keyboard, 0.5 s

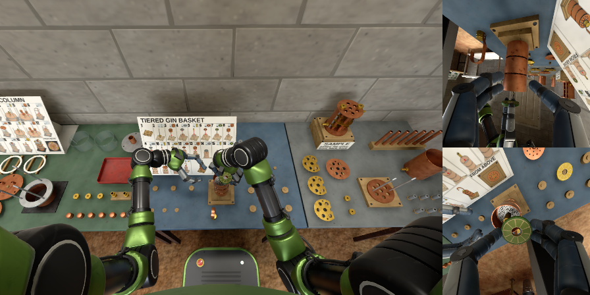R 16 699 306, 0 100 -1, 91 -1 -42, 45, tips 0 -31 145, 12 31 146, -12 30 147. L -86 762 349, 81 51 -29, 33 1 94, 41, tips 0 30 146, 12 -28 147, -12 -29 147. Base. Head 0 58. Camera 912, 0 85 53, 100 0 0

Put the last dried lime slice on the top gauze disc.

R> a11 f16 w8 x15 L> z44 thumb 0 12 0 index 0 -12 0 middle 0 -12 0
